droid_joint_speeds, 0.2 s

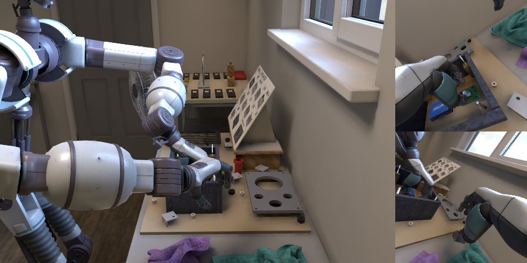R joints 75 79 -82 104 142 -21 -69, 653 -348 1036, 31 34 -89, 59 66 46, 62, tips 21 17 153, 34 99 154, 9 100 155. L joints 92 18 -106 111 38 -83 105, 588 -117 939, 0 0 -100, -100 -4 0, 35, tips 21 -30 153, 34 -85 154, 9 -86 155. Torso joints 550. Base. Camera 629 -1273 1588, -2 93 -37, 100 1 -3

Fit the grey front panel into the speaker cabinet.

[0.25, -0.42, -0.17, -0.30, -0.46, -0.23, 0.39, 0.38, 0.000, -0.032, 0.000, 0.000, 0.036, 0.000, 0.000, 0.036, 0.000, 0.28, 0.38, 0.00, 0.28, 0.13, 0.44, -0.56, 0.71, 0.000, 0.000, 0.000, 0.000, 0.000, 0.000, 0.000, 0.000, 0.000, 0.000, 0.000, 0.000, 0.00]
